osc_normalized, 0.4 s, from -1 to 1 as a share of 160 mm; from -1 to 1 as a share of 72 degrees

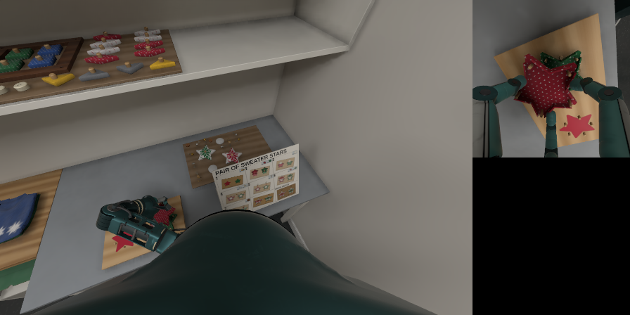R 286 363 82, 0 0 -100, -87 49 0, 77, tips 0 -54 152, 37 21 151, -38 22 152. Base. Camera 96 1 832, 57 0 -82, 1 -100 0

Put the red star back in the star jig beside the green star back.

[-0.004, 0.005, 0.003, 0.000, 0.000, 0.000, 0.17, 0.000, 0.000, 0.000, 0.000, 0.000, 0.000, 0.000, 0.000, 0.000, 0.346, 0.027, 0.131]
